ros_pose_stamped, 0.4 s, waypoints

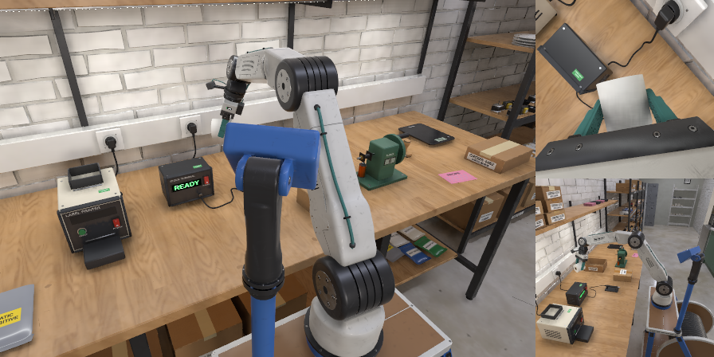R 958 -32 213, 20 25 -95, 86 -50 5, 70. Camera -138 375 699, 76 -41 -51, -47 -88 1
pose: {position: {x: 0.9578, y: -0.0325, z: 0.2127}, orientation: {x: -0.852, y: -0.496, z: -0.154, w: 0.060}}
gripper: {position: 0.0699}

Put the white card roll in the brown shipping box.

pose: {position: {x: 0.9613, y: -0.1849, z: 0.2128}, orientation: {x: -0.930, y: -0.328, z: -0.167, w: 0.014}}
gripper: {position: 0.0599}
